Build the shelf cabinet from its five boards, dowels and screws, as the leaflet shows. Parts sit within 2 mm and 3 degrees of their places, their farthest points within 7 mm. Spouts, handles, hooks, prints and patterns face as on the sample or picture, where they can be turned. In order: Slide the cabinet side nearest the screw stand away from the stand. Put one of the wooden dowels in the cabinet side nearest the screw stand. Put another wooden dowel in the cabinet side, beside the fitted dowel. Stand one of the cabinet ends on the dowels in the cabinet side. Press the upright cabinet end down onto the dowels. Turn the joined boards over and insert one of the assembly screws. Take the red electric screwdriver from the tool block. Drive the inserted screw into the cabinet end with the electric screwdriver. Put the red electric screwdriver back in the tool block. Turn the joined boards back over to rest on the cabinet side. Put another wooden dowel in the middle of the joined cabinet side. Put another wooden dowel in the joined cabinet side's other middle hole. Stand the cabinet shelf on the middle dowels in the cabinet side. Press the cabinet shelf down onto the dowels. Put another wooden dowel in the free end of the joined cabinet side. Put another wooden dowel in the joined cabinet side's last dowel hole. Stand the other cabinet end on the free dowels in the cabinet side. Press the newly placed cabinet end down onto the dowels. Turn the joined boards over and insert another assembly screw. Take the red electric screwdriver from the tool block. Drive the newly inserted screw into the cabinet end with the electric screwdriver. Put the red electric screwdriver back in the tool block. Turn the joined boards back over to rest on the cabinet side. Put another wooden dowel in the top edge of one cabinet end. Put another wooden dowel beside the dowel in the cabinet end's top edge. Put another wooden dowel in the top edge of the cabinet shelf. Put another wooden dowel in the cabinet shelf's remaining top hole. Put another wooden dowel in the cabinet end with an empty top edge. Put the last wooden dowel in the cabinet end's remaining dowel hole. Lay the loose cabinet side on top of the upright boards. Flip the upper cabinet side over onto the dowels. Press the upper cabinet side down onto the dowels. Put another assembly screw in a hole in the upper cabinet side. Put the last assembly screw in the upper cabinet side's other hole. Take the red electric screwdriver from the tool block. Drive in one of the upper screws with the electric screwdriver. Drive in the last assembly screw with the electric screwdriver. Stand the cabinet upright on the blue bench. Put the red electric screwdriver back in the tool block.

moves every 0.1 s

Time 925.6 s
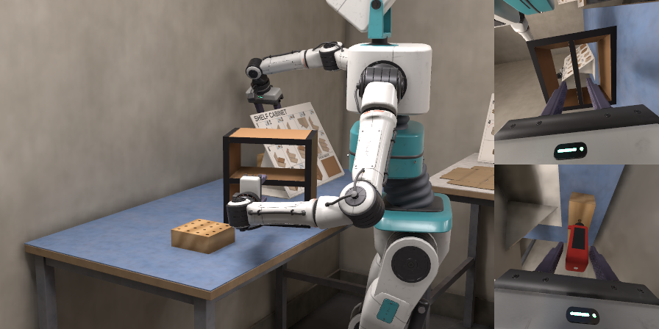C512 R526609935528586542418499557066e572539872 L510619736522500598499600500050e561605638

R490470485
R488462481
R490467483
R493478488
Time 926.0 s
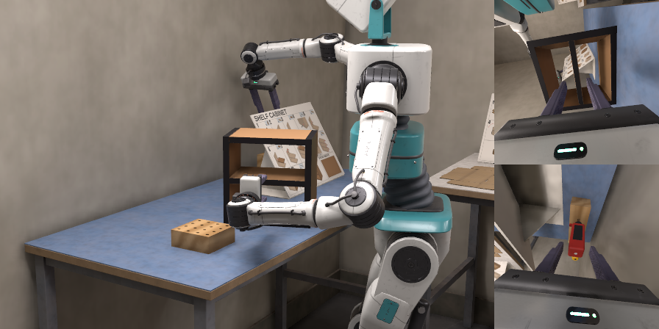C512 R521595928528586542418499557066e571532870 L510619736522500598499600500050e561605638

R496490495
hold
hold
R500500500
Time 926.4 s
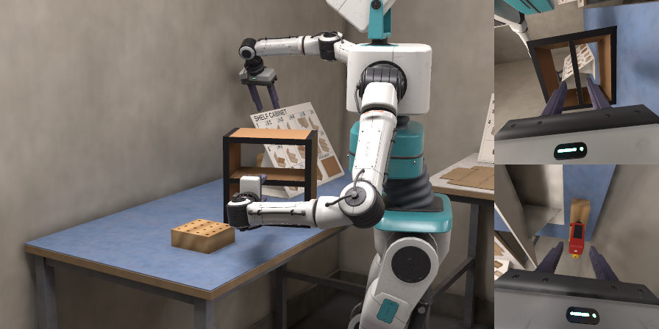C512 R520593927528586542418499557066e570531870 L510619736522500598499600500050e561605638

hold
R500500500
hold
hold
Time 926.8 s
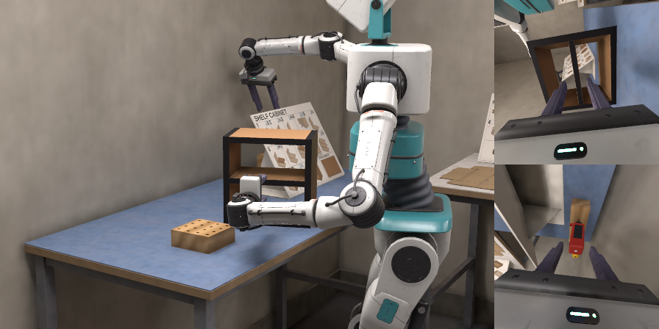C512 R520592926528586542418499557066e570531870 L510619736522500598499600500050e561605638

hold
hold
hold
hold
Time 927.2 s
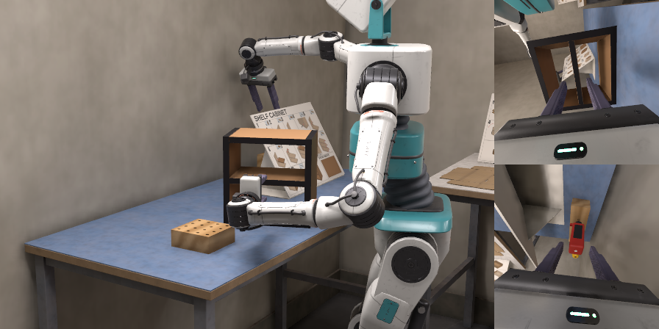C512 R520592926528586542418499557066e570531870 L510619736522500598499600500050e561605638

done
